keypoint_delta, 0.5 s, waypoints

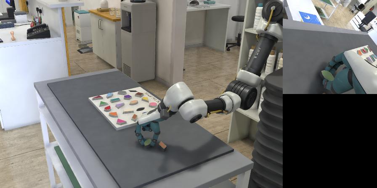R 23 597 912, 0 100 0, -93 0 37, 18, tips 15 30 124, 24 63 125, 6 63 125, -10 40 65, -22 39 59. Base. Camera 1426, 0 41 91, 100 0 0

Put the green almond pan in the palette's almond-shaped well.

R500483500486499506515499495t501513497i499494499m500493497r500500494l502501496
